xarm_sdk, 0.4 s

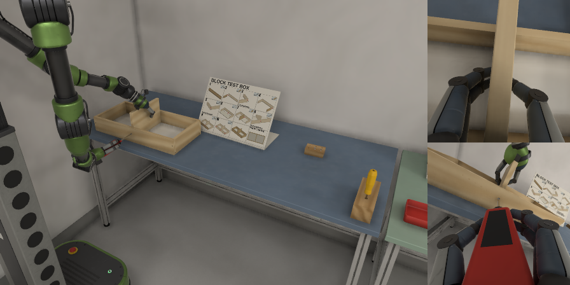R 425 -4 49, 100 -1 -4, 1 -85 52, 35, tips 0 -26 144, 12 25 145, -12 26 146. L 708 -2 93, 50 2 -87, 3 -100 0, 8, tips 0 11 145, 12 -14 146, -12 -14 147. Base. Camera -575 -1167 905, 74 44 -50, 50 -86 -1
right.set_servo_cartesian([424.8, -4.3, 49.1, 94.8, -58.5, 85.1])
right.set_gripper_position(234)
right.move_thumb(0.0, -26.1, 143.5)
right.move_index(11.5, 25.4, 145.4)
right.move_middle(-11.5, 26.1, 146.0)
left.set_servo_cartesian([708.1, -2.0, 93.0, -179.7, -29.9, 1.4])
left.set_gripper_position(54)
left.move_thumb(0.0, 11.5, 144.8)
left.move_index(11.5, -13.6, 146.1)
left.move_middle(-11.5, -13.8, 146.8)
base.move(0.0, 0.0, 0.0)

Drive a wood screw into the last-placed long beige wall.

right.set_servo_cartesian([438.1, -1.0, 53.5, 95.2, -59.8, 84.3])
right.set_gripper_position(134)
right.move_thumb(0.0, 13.7, 122.2)
right.move_index(11.5, -7.7, 132.5)
right.move_middle(-11.5, -7.6, 132.7)
left.set_servo_cartesian([695.0, -0.2, 81.8, -180.2, -30.2, 1.3])
left.set_gripper_position(0)
left.move_thumb(0.0, -25.6, 116.8)
left.move_index(11.5, 17.4, 129.1)
left.move_middle(-11.5, 19.3, 127.8)
base.move(-0.1, 0.1, 0.0)
